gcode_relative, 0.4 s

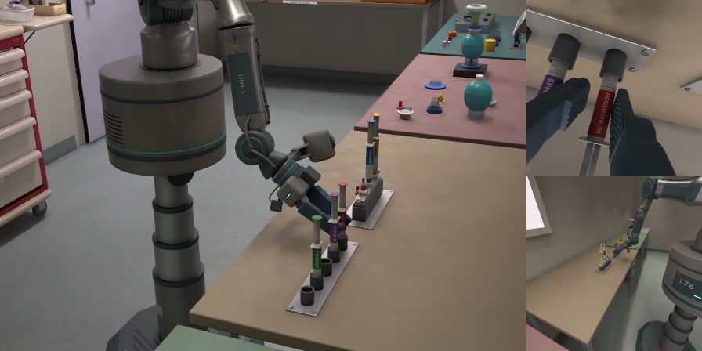R 33 -708 62, 41 -69 -60, 86 51 1, 28. Base. Camera -852 -1639 720, 54 74 -39, 80 -60 -3

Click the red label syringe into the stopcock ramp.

G91 G1 X0.2 Y-2.9 Z-0.2 A0.0 B0.0 C0.0 S8.0
